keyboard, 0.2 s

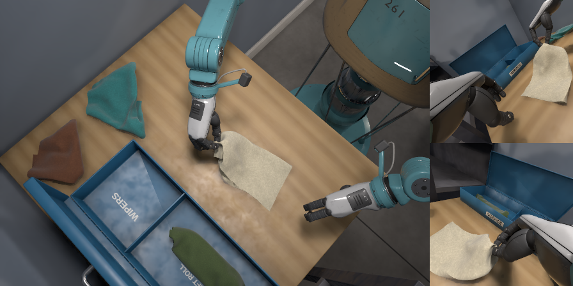R 5 830 257, 32 93 -20, -52 0 -86, 0, tips 16 37 125, 22 52 125, 4 52 126. L 242 825 105, -29 96 1, 87 26 42, 36, tips 15 -21 124, 21 -73 125, 4 -73 125. Base. Camera 1773, 1 96 29, 100 -1 0

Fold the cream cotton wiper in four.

R> d11 r10 s7 k2 l4
